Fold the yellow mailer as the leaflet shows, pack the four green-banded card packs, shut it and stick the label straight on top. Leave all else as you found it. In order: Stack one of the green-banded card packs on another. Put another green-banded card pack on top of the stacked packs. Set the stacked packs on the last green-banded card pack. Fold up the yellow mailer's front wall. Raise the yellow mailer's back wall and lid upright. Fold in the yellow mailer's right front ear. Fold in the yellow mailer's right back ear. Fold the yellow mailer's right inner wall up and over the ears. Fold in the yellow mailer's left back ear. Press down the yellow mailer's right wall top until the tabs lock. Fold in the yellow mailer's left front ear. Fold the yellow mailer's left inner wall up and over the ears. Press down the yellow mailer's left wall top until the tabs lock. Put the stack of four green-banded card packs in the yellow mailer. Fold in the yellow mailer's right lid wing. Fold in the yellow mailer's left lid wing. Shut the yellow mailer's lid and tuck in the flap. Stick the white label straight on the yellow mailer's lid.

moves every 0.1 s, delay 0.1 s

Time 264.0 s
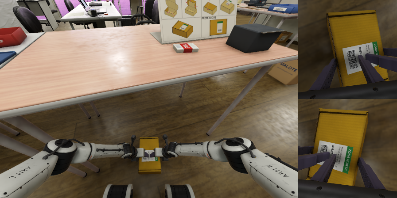C546 R515713310469594515595531507065e576590277 L492713310530594517595470497065e430591276 E500546

B491500505
B492500505
B492500505
B493500504
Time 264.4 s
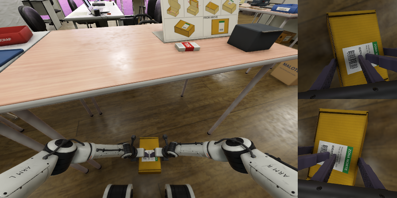C546 R515713310469594515595531507065e576590277 L492713310530594517595470497065e430591276 E500546

B495500503
B496500502
hold
B499500501
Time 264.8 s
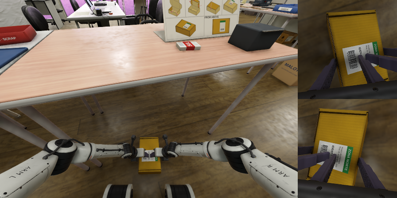C546 R515713311469594515595531507065e575590277 L492713310530594517595470497065e430591276 E500546

B499500501
B498500501
B496500501
B495500502
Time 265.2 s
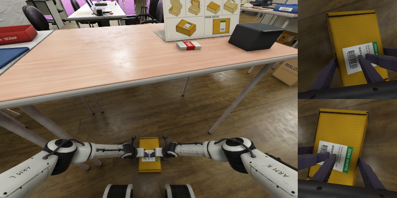C546 R515713310469594515595531507065e575590277 L492713310530594517595470497065e430591276 E500546

B494500504
B493500505
B492500505
B491500505
